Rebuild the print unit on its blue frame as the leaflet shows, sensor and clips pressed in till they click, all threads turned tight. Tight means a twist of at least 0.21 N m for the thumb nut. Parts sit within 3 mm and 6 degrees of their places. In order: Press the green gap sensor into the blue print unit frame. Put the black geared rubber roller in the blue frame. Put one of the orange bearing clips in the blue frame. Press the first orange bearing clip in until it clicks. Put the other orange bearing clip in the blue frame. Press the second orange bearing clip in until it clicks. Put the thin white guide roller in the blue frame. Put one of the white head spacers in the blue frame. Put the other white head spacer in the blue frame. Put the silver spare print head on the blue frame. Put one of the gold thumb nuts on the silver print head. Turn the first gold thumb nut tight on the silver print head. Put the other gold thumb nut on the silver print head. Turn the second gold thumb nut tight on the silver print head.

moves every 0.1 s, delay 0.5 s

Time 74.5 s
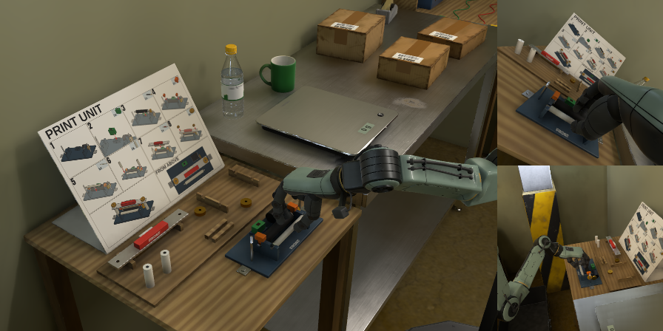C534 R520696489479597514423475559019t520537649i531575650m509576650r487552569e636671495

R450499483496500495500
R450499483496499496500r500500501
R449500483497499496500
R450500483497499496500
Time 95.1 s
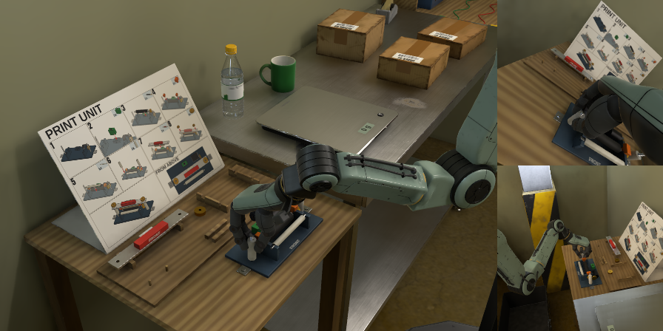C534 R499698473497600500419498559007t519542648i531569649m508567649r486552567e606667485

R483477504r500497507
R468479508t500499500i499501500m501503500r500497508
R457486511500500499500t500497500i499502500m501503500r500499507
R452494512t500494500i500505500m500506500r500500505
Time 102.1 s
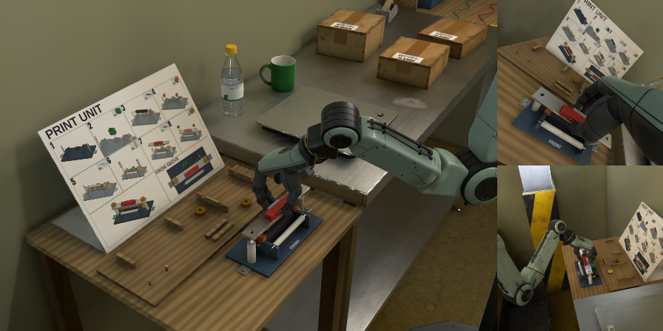C534 R513688492500600500420500560024t520536648i531578649m509579649r487551568e615669491

hold
R500500500
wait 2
R500501500
R500502501
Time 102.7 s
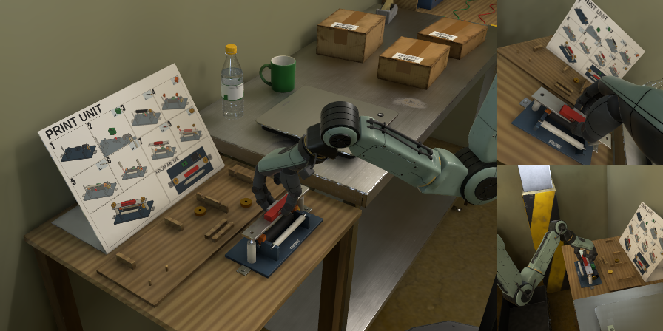C534 R513688493500600499419500559024t520536648i531578649m509579649r487551568e616669492

R500504501
R500504500
R500502500
R500500500
hold
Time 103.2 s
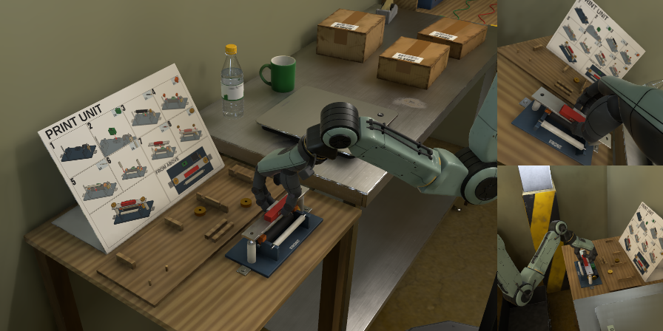C534 R513689493500600499419500559024t520536648i531578649m509579649r487551568e616669492

hold
hold
R500502500
R500505499
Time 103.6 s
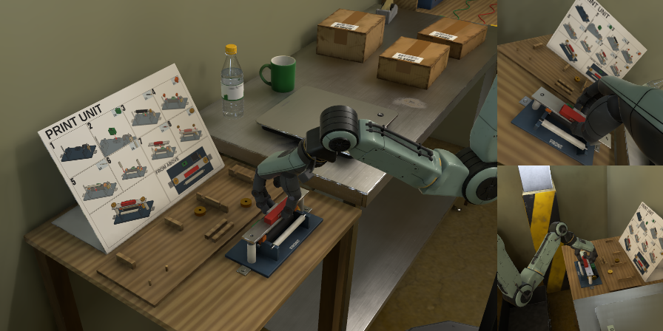C534 R513691493500600499419501559024t520536648i531578649m509579649r487551568e617670492

R500507499
R500506500
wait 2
Rt502516495i499492498m499490496r500501500
Rt501505499i500497500m500497499
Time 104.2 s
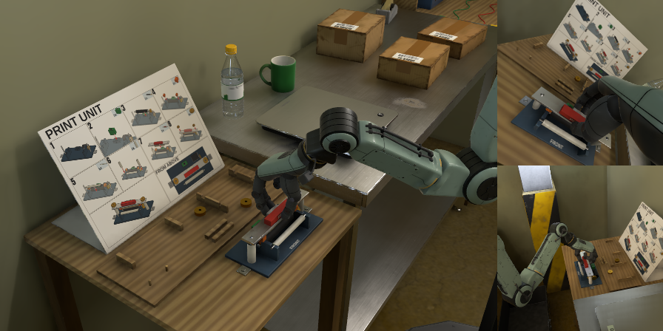C534 R512691493500600499419500559024t520536648i531578649m509579649r487551568e617670492

Rt500499500i500501500m500501500r500499500
Rr500499500
Ri500501500m500501500
R500498500t500500499i500501500m500501500
R499490501500499500500t500498500i500503500m500503500
R494481503500498500500t500496500i500504500m500504500
R479480510500496500500i500502500m500503500
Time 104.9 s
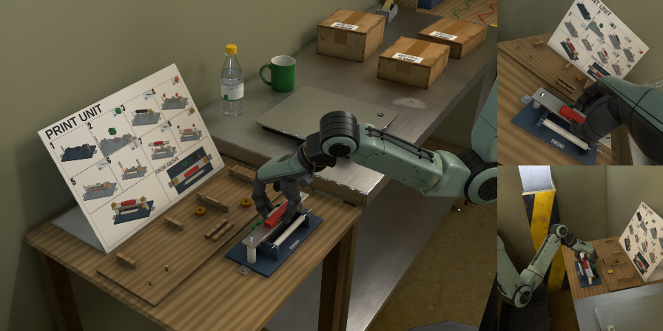C534 R512693493500600499419500559027t520534648i531580650m509580650r487551568e618670492

R463483517500493500500t500499500i500499500m500499500r500500502
R454490521500491500500m500499500r500499506
R451497522500489500500t500500501i500499500r500499506
R451500522500489501500t500499501r500499507
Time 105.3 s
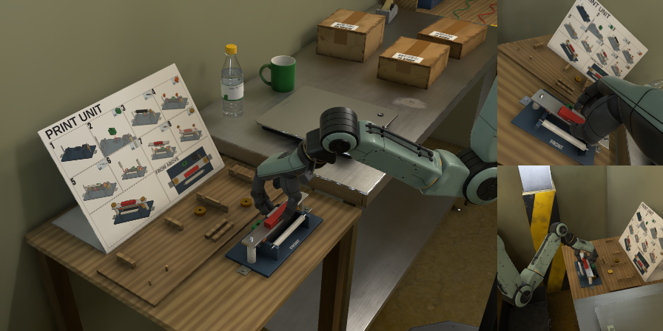C534 R512690493500600499418500558031t520532648i531582650m509582650r487550568e617670492

R451501523500489501500i500501500r500499506
R453509522500489501500r500499505
R457518519500490502500
R471524513500493502500
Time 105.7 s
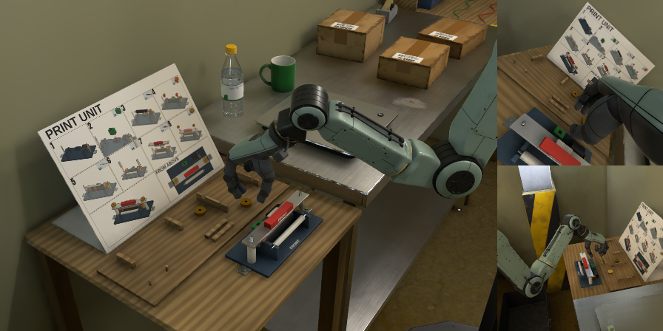C534 R495684501501600499412501548033t520530648i531582650m509583650r487550572e603666493

R486526506501496502500
R496517501
hold
R501501499500500501500
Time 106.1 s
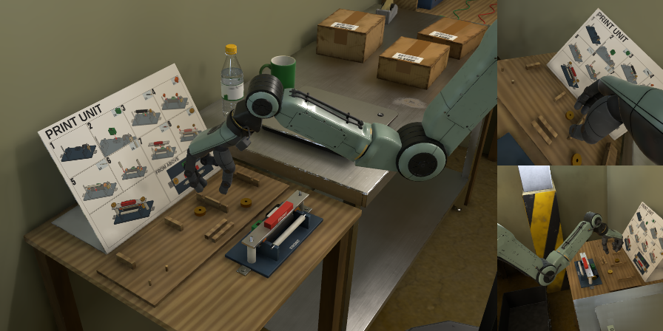C534 R474687510501600499405502532035t520529649i531583650m509583650r487548579e586659498

hold
hold
R500500500
hold
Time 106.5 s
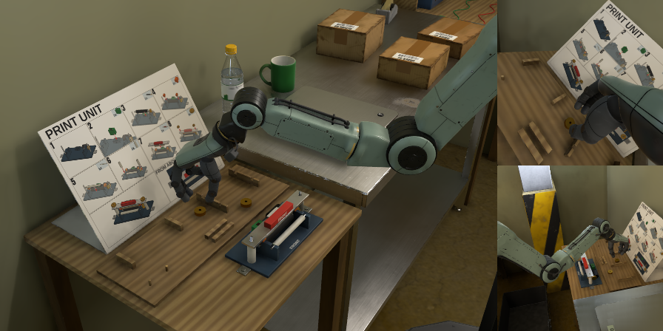C534 R468695513500600500404500527035t520529649i531583650m509583650r487548579e581656501

hold
R500508500
R501516501
R501518501
R501516500
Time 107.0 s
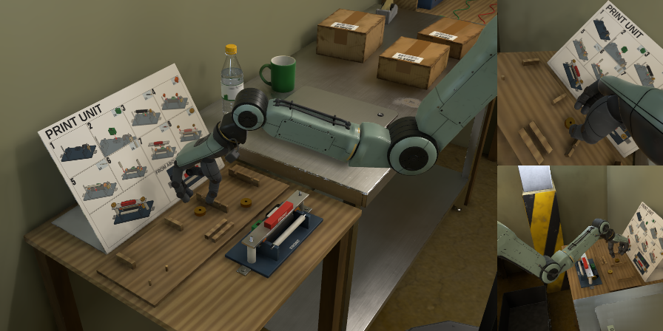C534 R468696513500600500404500527035t520529649i531583650m509583650r487548579e582657501

R501513500
R500510500
R500505500
R500502500
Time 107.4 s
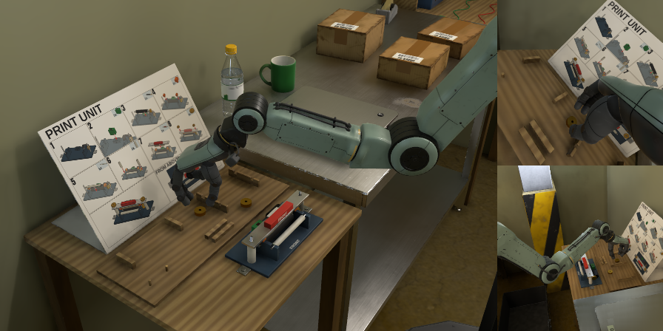C534 R468699513500600500404500527035t520529649i531583650m509583650r487548579e583657500

hold
Rt500502500m500498500
Rt500506500i500496500m500495500
Rt500509500i500493500m500492500
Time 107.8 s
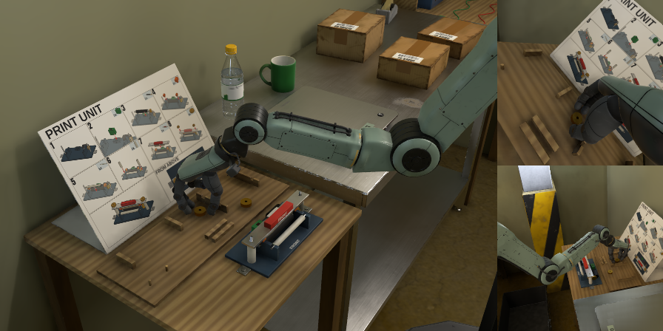C534 R468705513500600500404500527035t520529649i531583650m509583650r487548579e583657500

Rt500506500i500490500m500495500
Rt500505500i500496500m500495500
Rt500501499i500501500m500498500
Rt500506498i499500499m499498499r500500499
Rt501511497i499496499m499497498r500500497
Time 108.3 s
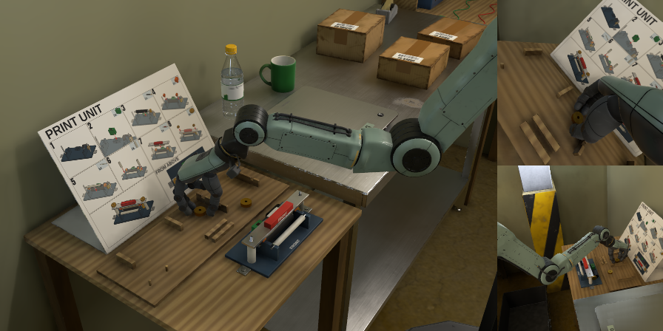C534 R468705513500600500404500527032t520531649i531582650m509581650r487548579e584657500

Ri499496499r500500496
Rt500508498
Rm500496499r500500497
Rr500500497
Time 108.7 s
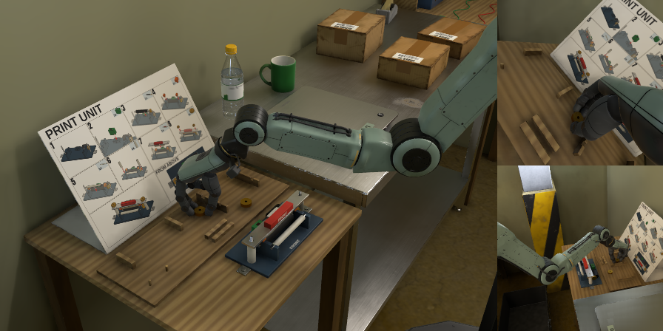C534 R468705513500600500404500527022t520535649i531577650m509575650r487548579e584657500

Rr500500497
R500498500r500501497
R501488499500499500500r500501497
R501476498500497500500
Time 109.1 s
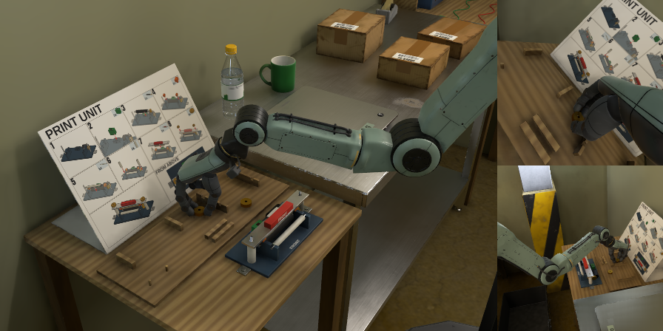C534 R468705513500600500404500527019t520537648i531576650m508575649r487548575e584657500

R505466494500494500500r500501497
R510460488500490500500t500508498i500496499
R517466479500487499500t500509498i499495499r500501498
R523475470500486499500t500510498m500495498r500502499
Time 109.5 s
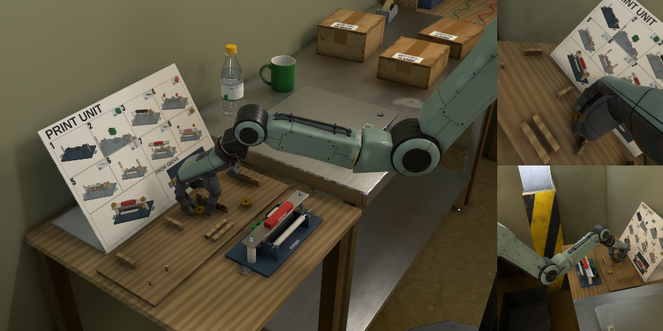C534 R468705513500600500404500527019t520537648i531576650m508575650r487549572e584658500

R527487464500485499500t500511497i499494499
R529495462499484499500t500512497i499493498m500494498
R530499461499484499500
R530501461499485499500
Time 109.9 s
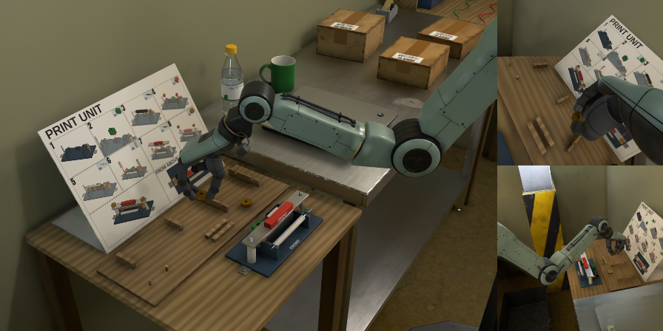C534 R470691510499600500402499518019t520537648i531576650m508575650r487550568e584658500

R530502462500487499500
R527504465500489499500
R520507473499492499500
R513508483499495499500
